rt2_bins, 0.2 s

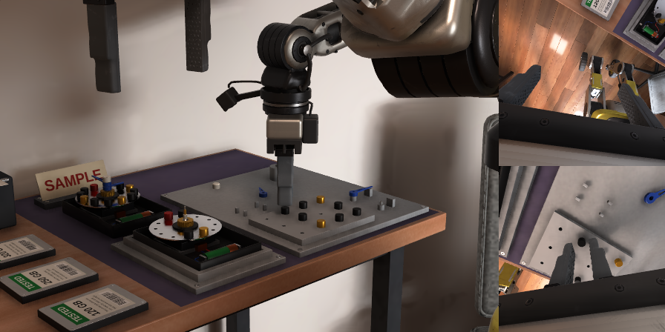R 402 -113 897, 0 0 -100, 50 -86 0, 22. L 298 271 1142, 0 0 -100, 0 -100 0, 110. Base. Camera -190 824 1266, 55 -79 -28, -82 -57 -1

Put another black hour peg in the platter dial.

0 128 128 127 128 128 128 204 128 128 128 128 128 128 0 128 128 128
